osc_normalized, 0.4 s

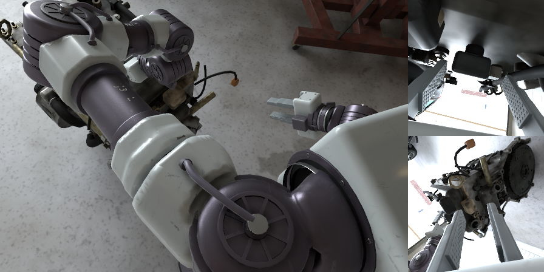R 367 -79 711, 66 45 -60, -60 -18 -78, 34. L 612 248 716, 66 34 -67, -46 89 0, 88. Camera 78 272 1416, 34 -20 -92, -32 -94 8

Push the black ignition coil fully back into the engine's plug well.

[0.001, 0.003, 0.000, 0.000, 0.000, 0.000, 0.34, -0.189, -0.127, 0.332, -0.008, 0.002, -0.005, -0.70]
